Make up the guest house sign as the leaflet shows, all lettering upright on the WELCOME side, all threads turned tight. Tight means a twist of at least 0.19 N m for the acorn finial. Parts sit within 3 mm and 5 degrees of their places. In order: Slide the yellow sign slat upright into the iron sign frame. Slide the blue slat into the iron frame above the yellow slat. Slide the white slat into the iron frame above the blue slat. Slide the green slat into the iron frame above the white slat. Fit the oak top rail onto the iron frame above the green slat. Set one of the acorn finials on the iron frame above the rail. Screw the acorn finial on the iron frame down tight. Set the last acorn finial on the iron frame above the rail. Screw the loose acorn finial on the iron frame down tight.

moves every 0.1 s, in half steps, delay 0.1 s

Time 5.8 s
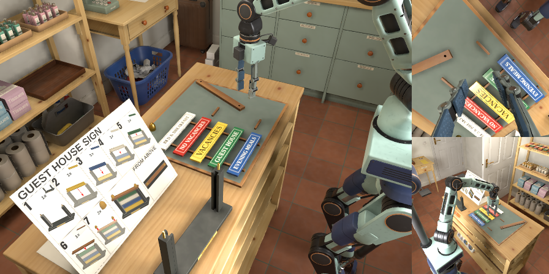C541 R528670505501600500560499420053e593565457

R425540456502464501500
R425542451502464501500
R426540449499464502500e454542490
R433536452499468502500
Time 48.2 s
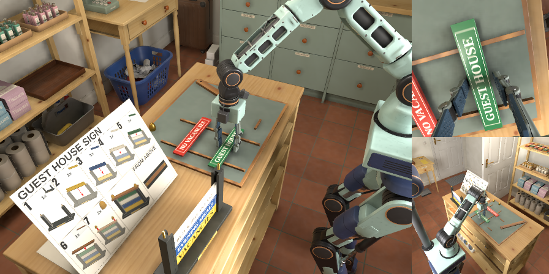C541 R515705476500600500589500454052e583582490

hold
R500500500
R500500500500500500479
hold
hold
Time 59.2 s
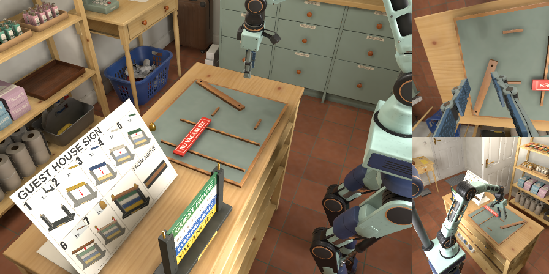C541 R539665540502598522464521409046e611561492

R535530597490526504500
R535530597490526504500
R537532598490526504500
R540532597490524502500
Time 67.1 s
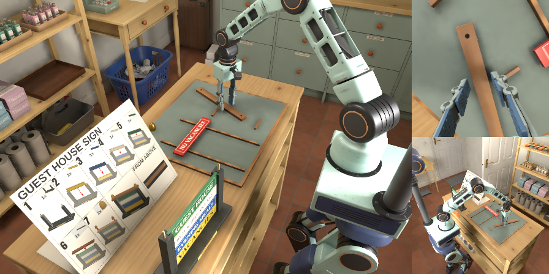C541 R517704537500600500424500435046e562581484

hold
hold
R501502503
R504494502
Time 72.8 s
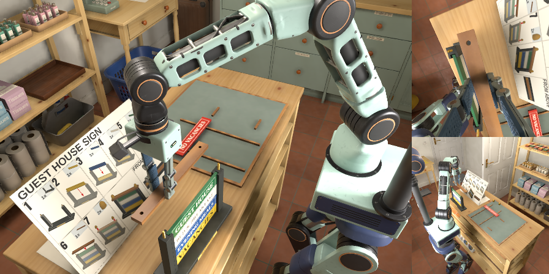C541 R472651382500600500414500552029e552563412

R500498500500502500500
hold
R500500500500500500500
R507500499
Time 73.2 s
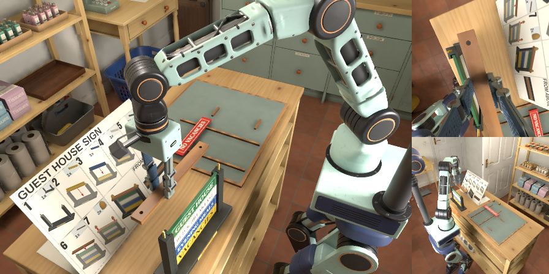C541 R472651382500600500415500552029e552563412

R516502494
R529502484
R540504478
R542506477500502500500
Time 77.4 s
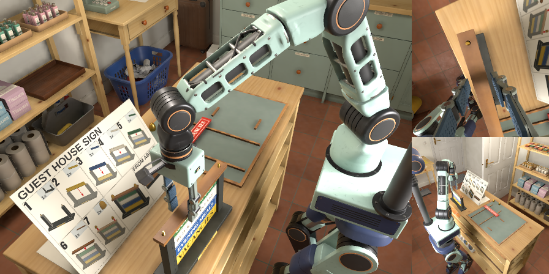C541 R483662376500600500416500554044e558560411

R495458537
R491466568
R487486592
R487502608500502500500
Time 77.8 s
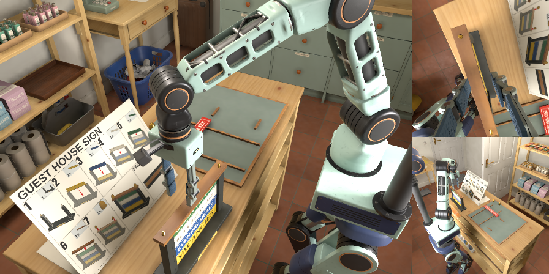C541 R482654386500600500416500554044e561557416

R486512611
R484514610
R484518610502502501500
R480520609
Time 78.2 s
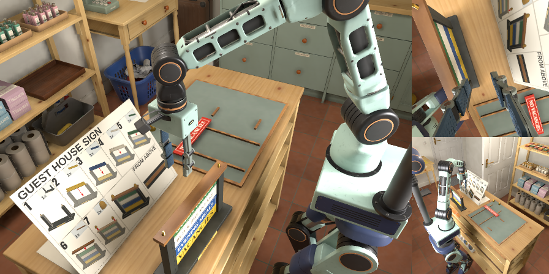C541 R479657410500600500416500555044e560557422

R476522609
R471524605500502500500
R469530606
R466530603
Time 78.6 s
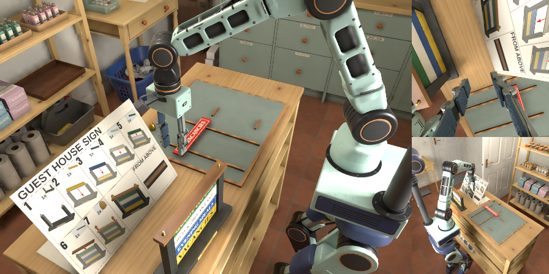C541 R473662434500600500417500556044e554561429

R464532602501502503500
R465532600
R464532602
R464532602502502501500
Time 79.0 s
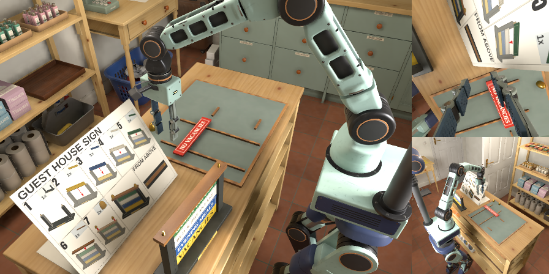C541 R465669456500600500417500556044e544569438

R465534600
R466536603
R470534602
R472534603
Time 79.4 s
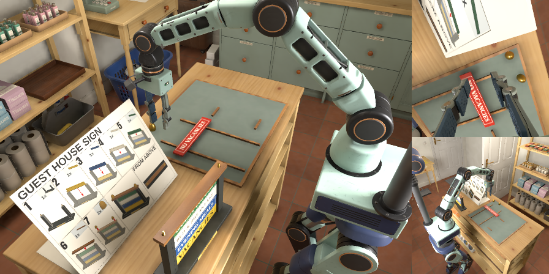C541 R458676478500600500418500557044e535581449

R474534604501502503500
R477534601
R482530594
R485524578
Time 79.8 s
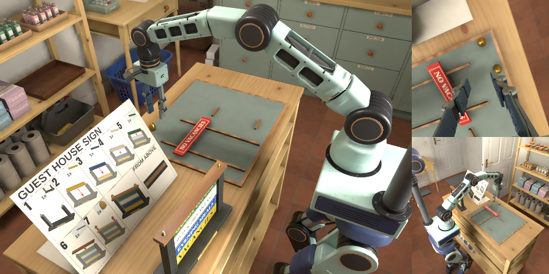C541 R453683500500600500419500558044e528598462

R490518554
R494512534
hold
R498500504
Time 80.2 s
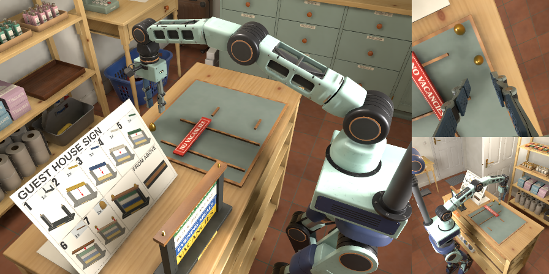C541 R451687511500600500419500558044e526608467

hold
hold
R492512492
R488524482
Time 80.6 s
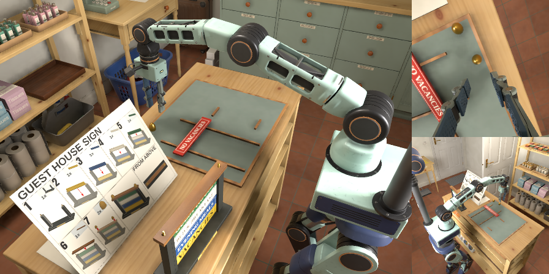C541 R450687511499600500419499558044e526608466

R483544473
R481556473
R486560481
R493554491
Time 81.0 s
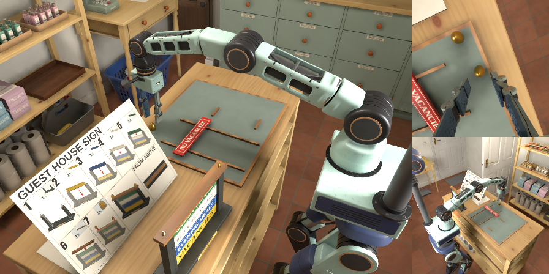C541 R447698505500600500419500558044e523613464

R497542497
R498534499
R500518500
hold
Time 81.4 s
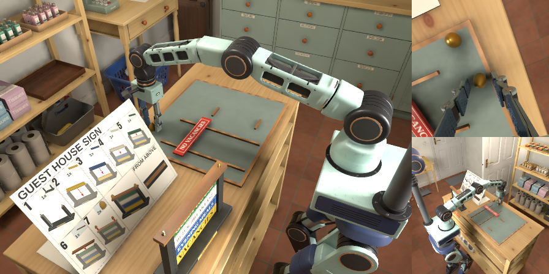C541 R446706505500600500419500558044e522616464

hold
hold
R500500500500500500470
R500500500
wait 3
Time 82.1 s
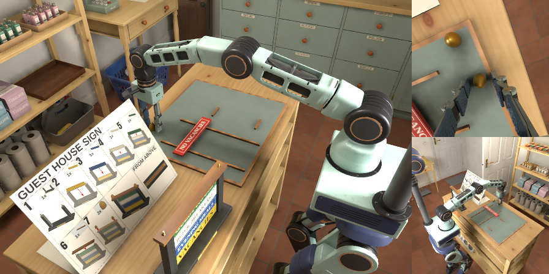C541 R447706505499600500419499558044e522616464

hold
hold
hold
hold
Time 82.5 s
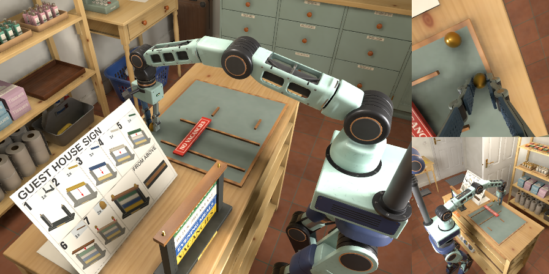C541 R447706505499600500419499558025e522616464

hold
R500498500
R500484500
R501466498
R502442490500498500500
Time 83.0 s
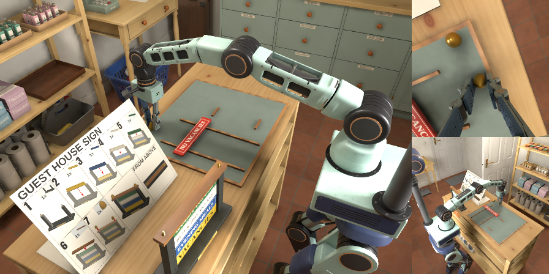C541 R447702505499600500419499558025e523614464

R505426478500494500500
R510422456502484501500
R516428435500476500500e527410466
R521432420500472500500e531410463
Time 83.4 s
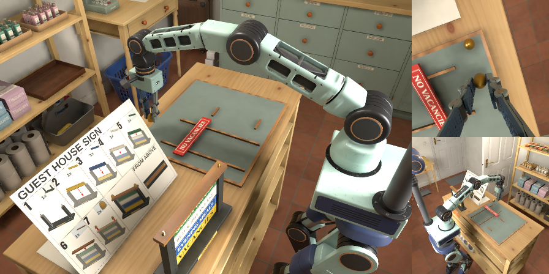C541 R449687496498600501413498549025e527598458

R520434417499472497500e532424459
R522436416499470497500e531432461
R524440417499470497500
R529442417498470499500
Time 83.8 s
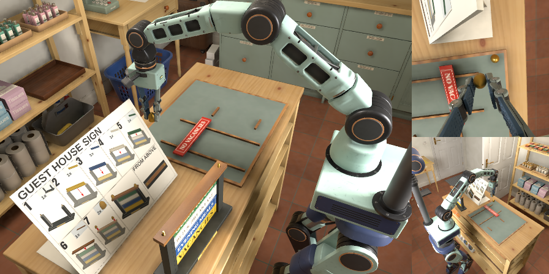C541 R453673478499600501404498529025e535581450

R533442416499468497500
R537446418499468497500
R540450415499466497500
R545454419501466498500
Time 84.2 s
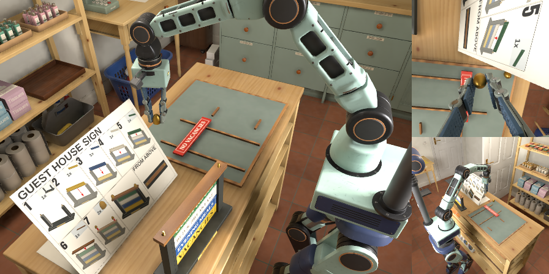C541 R461662460499600501400499505025e545569442

R548458416500464500500
R550466421498464499500
R551472424499464497500
R554478427499464497500
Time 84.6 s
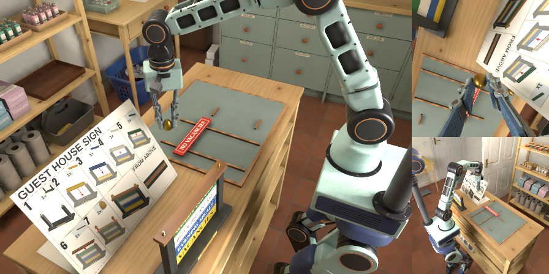C541 R472654443499600501403499477025e557559435

R558484429499464497500
R561490432499464497500
R561496437499464497500
R562500441499464497500
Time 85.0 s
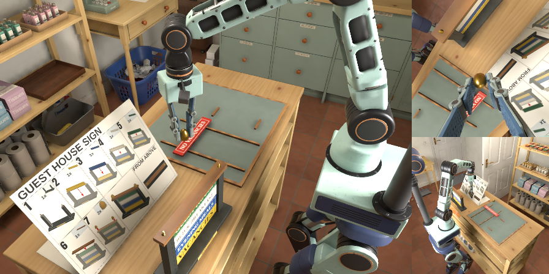C541 R485652428499600501412500452025e569553430

R563502444498464499500
R560504451498468499500
R551506461501472498500
R537506474501480498500
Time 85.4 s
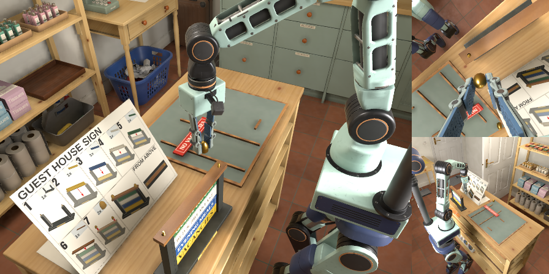C541 R498653418499600500427500432025e579550427

R524502484498488499500
R512500492498494499500
hold
hold
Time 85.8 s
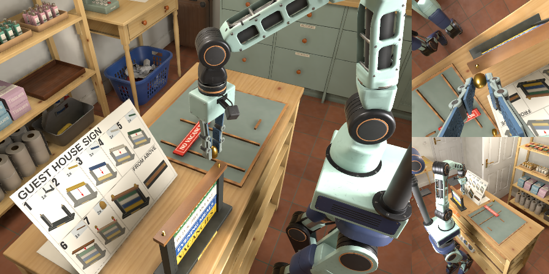C541 R501653415500600500431500427025e582549426

hold
R507500494
R514502488
R517506485
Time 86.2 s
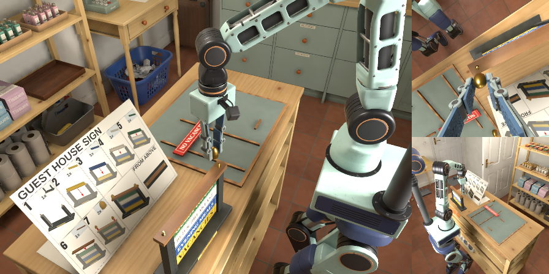C541 R502653414500600500431500428025e583549426

R514510486
R508512490
R504510495
R501506498
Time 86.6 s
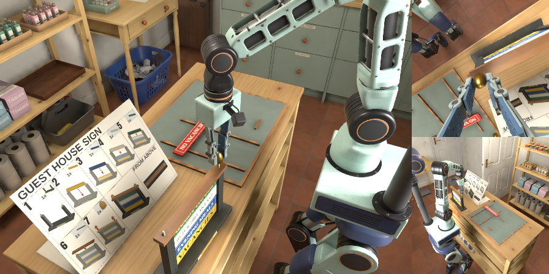C541 R505656412500600500431500428025e584549426

R500502500
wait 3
R502502501
R502504501501498498500
R500508500
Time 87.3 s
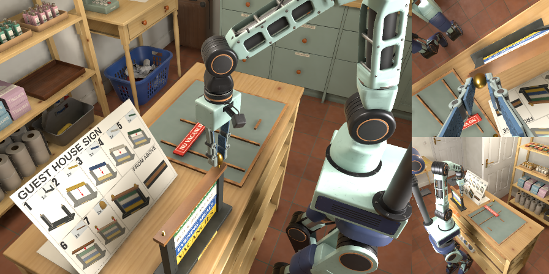C541 R505656412500600500431500428025e583549426

R500510500500500500500
R500512500
R500510500
R500510500
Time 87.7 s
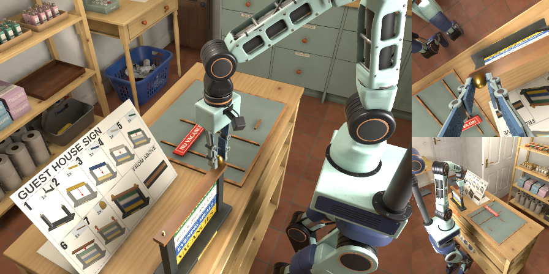C541 R505659412500600500431500427025e582549426

R500508500
R500500500
hold
hold
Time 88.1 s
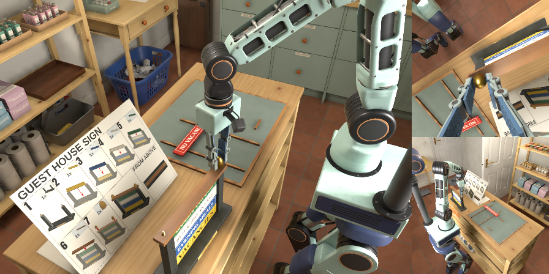C541 R505659412500600500431500427025e582549426

hold
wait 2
R500500500500544500500
R500500500500588500500
R500500500500606500500
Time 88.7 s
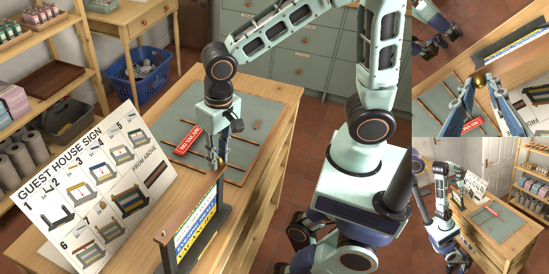C541 R505659412500600500417500444025e582549426

R498500499500608500500
R496500498500608500500
R496500498500608500500
R494498498500608500500
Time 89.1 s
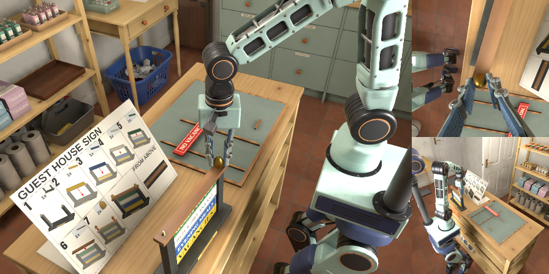C541 R505659412500600500402500521025e582549425

R494498498500608500500
R494498500500608500500
R493500501502600501500
R493500501502564501500
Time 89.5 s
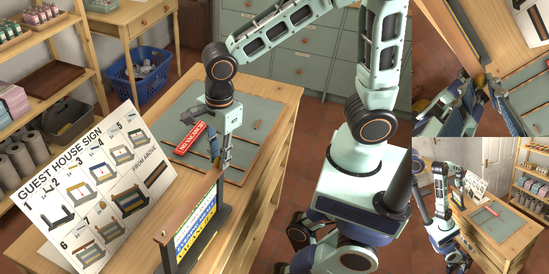C541 R506659412501600500447501585025e582549424

hold
hold
hold
R500500500500500500500
hold
